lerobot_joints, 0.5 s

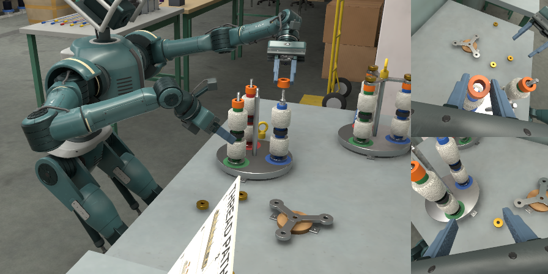R joints 91 69 -76 106 -74 57 -15, 520 -234 195, 48 57 -67, 77 -64 0, 77. L joints 102 11 -73 41 -61 78 -47, 630 -5 289, 13 -73 -67, -99 -17 -1, 35. Torso joints 240. Base. Camera 879 -1309 698, -32 85 -41, 93 36 0
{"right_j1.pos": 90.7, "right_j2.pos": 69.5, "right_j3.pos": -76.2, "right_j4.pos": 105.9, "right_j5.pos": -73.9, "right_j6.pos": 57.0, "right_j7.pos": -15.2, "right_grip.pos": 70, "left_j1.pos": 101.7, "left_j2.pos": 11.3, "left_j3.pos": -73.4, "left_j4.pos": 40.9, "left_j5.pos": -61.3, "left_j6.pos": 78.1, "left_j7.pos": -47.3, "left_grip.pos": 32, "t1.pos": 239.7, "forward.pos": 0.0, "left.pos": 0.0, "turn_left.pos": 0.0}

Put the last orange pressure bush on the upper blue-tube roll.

{"right_j1.pos": 90.7, "right_j2.pos": 69.5, "right_j3.pos": -76.2, "right_j4.pos": 105.9, "right_j5.pos": -73.9, "right_j6.pos": 57.0, "right_j7.pos": -15.3, "right_grip.pos": 70, "left_j1.pos": 97.2, "left_j2.pos": 13.4, "left_j3.pos": -74.2, "left_j4.pos": 45.7, "left_j5.pos": -62.4, "left_j6.pos": 74.6, "left_j7.pos": -47.4, "left_grip.pos": 0, "t1.pos": 239.7, "forward.pos": 0.0, "left.pos": 0.0, "turn_left.pos": 0.0}
